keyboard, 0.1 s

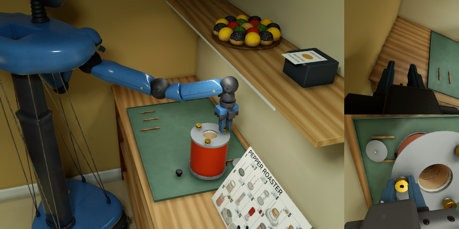R 248 920 1290, 0 100 0, -91 0 -41, 26. L -419 842 2007, 80 55 26, 39 -13 -91, 28. Base. Camera 1156, 1 55 84, 100 -1 0

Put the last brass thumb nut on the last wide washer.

R> e11 x11
